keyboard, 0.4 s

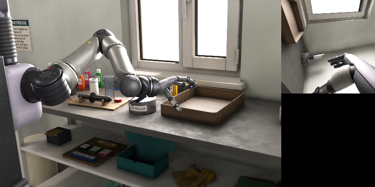R 135 321 1043, 76 65 -4, 52 -57 63, 81, tips 13 -10 103, 18 89 104, 3 90 105, -11 90 102. Base. Camera 509, -1 28 96, 100 4 0

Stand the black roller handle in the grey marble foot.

> a42 f2 w10 i15 q4 j19
